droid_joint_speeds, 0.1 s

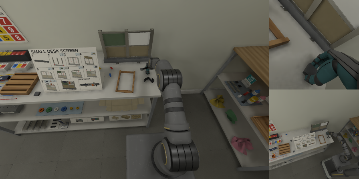R joints 1 62 0 62 1 19 -2, 689 5 13, 0 0 -100, 100 -1 0, 27, tips 13 20 105, 18 59 105, 4 60 105. Torso joints 581. Base. Camera 14 154 694, 59 -4 -81, -6 -100 0

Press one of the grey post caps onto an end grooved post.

[0.00, 0.00, 0.00, 0.00, 0.00, 0.00, 0.00, 0.85, 0.000, 0.000, 0.000, 0.000, 0.000, 0.000, 0.000, 0.000, 0.000, 0.000, 0.000, 0.000, 0.00]
